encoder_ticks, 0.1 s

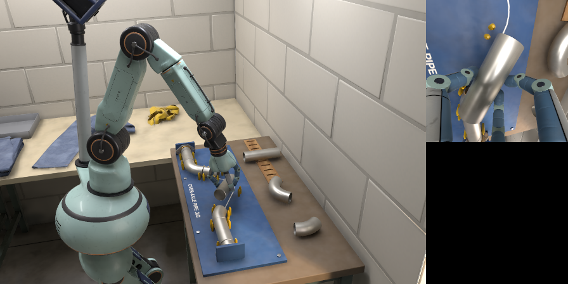R joints 35 12 131 27 22 -14, 335 -209 82, 22 -3 -97, 69 -70 18, 38, tips 0 -41 147, 14 14 142, -16 13 143. Torso joints 283. Base. Camera -200 -1234 861, 38 80 -46, 90 -44 -4
2442,2183,3536,2358,2297,1891,38,0,-41,147,14,14,142,-16,13,143,283,0,0,2048

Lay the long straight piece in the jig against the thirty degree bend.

2441,2183,3533,2352,2300,1896,23,0,-7,135,18,-8,138,-16,-9,136,283,0,0,2048
